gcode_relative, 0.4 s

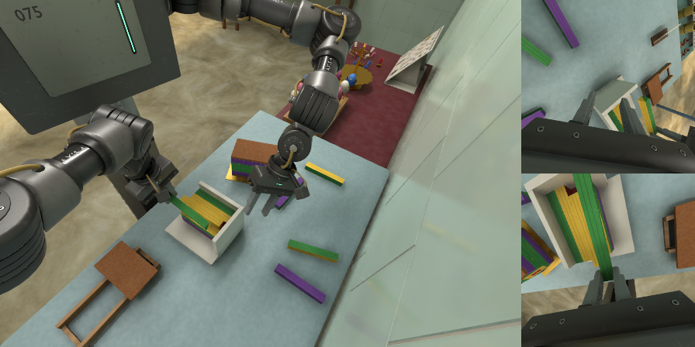R 288 -10 150, -1 20 -98, 16 -97 -20, 18. L 490 129 172, 0 -51 -86, -46 -76 45, 43. Base. Camera 708 -108 741, -41 45 -79, 69 72 5

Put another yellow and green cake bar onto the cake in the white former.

T1 G91 G1 X-18.8 Y4.6 Z-26.0 A-8.6 B0.0 C2.6 S15.6
T2 G91 G1 X-14.1 Y71.4 Z-37.4 A18.0 B-6.2 C-30.2 S42.6
